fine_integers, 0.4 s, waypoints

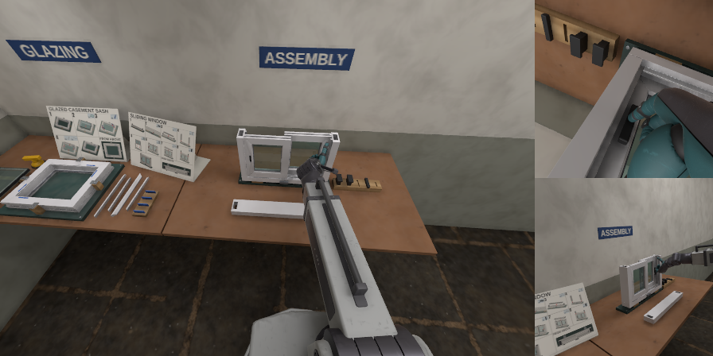R 765 -13 243, 92 -37 14, 15 0 -99, 65, tips 15 -10 122, 16 104 118, 6 37 86, -9 32 78, -19 32 71. Base. Head 5 48. Camera 32 178 873, 67 6 -74, 9 -100 0
76544,-1346,24257,-8746,13759,-15195,6542,1463,-1025,12196,1558,10378,11839,615,3656,8629,-854,3165,7843,-1855,3220,7050,0,0,0,852,8378

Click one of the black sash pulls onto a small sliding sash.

77797,-1380,24297,-8688,13735,-15271,6482,1439,-939,12245,1549,10366,11889,613,3664,8628,-850,3137,7737,-1821,3209,7032,-19,-20,-2,845,8374
